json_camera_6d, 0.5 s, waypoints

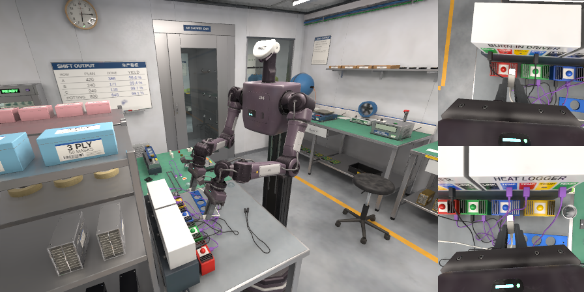R -139 219 1094, -25 96 15, -53 -26 81, 14. L -48 288 872, -32 94 12, -42 -25 87, 14. Base. Camera 790, -2 -93 -36
{"right": {"position": [-0.139, 0.219, 1.094], "rotation": [-0.813, -0.121, -0.570, -0.528, -0.261, 0.808], "gripper": 0.014}, "left": {"position": [-0.048, 0.288, 0.872], "rotation": [-0.849, -0.228, -0.477, -0.422, -0.251, 0.871], "gripper": 0.014}, "base": [0.000, 0.000, 0.000]}

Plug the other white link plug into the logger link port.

{"right": {"position": [-0.155, 0.286, 1.034], "rotation": [-0.869, -0.074, -0.489, -0.443, -0.321, 0.837], "gripper": 0.000}, "left": {"position": [-0.052, 0.290, 0.868], "rotation": [-0.834, -0.228, -0.502, -0.447, -0.254, 0.858], "gripper": 0.000}, "base": [0.001, 0.000, 0.000]}
